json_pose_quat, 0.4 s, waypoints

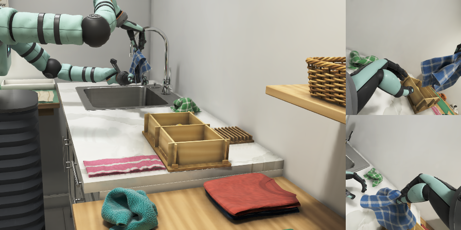R 535 -44 299, 17 -1 -98, 98 -4 17, 0, tips 10 31 106, 14 43 105, 6 43 108. L 558 42 155, -16 -99 -3, -99 16 -1, 27, tips 12 -19 105, 18 -58 105, 3 -58 105. Base. Camera 167 -1450 443, 33 90 -27, 94 -34 3
{"right": {"position": [0.535, -0.044, 0.299], "rotation": [0.063, 0.718, 0.691, 0.060], "gripper": 0.000, "thumb": [0.010, 0.031, 0.106], "index": [0.014, 0.043, 0.105], "middle": [0.006, 0.043, 0.108]}, "left": {"position": [0.558, 0.042, 0.155], "rotation": [0.529, 0.463, -0.548, 0.454], "gripper": 0.027, "thumb": [0.012, -0.019, 0.105], "index": [0.018, -0.058, 0.105], "middle": [0.003, -0.058, 0.105]}, "base": [0.000, 0.000, 0.000]}

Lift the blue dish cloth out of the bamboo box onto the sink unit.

{"right": {"position": [0.536, -0.046, 0.299], "gripper": 0.001, "thumb": [0.014, 0.054, 0.099], "index": [0.017, 0.029, 0.100], "middle": [0.004, 0.033, 0.103]}, "left": {"position": [0.568, -0.014, 0.162], "rotation": [0.592, 0.352, -0.613, 0.386], "gripper": 0.026, "thumb": [0.012, -0.020, 0.105], "index": [0.018, -0.059, 0.105], "middle": [0.003, -0.059, 0.105]}}
